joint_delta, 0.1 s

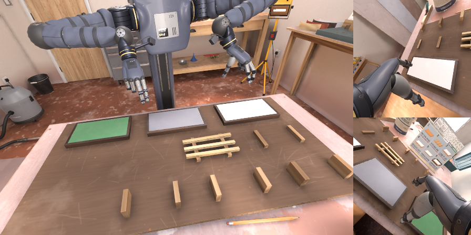R joints 87 69 -94 140 48 -76 78, 433 -230 156, 1 0 -100, 100 -3 1, 96, tips 15 -12 123, 24 106 124, 6 106 125, -10 40 66, -21 39 59. L joints 104 42 -111 123 58 -90 117, 493 184 155, 0 0 -100, -84 -55 0, 96, tips 15 12 123, 23 -105 124, 6 -106 126, -10 -40 66, -22 -39 60. Torso joints 635. Base. Camera 1025 -285 482, -74 24 -63, 36 93 -6

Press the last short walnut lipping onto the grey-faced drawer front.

done
